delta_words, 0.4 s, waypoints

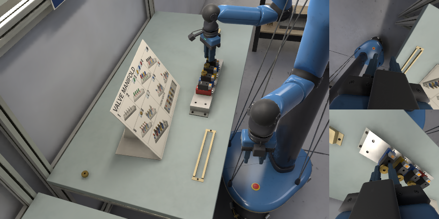R 138 840 1099, 0 100 0, 46 0 -89, 24. L 217 813 513, 0 100 0, -99 0 13, 36. Base. Camera 953, -6 73 68, 100 9 0

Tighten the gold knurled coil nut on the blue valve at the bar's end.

R right 0 open 15 L right 0
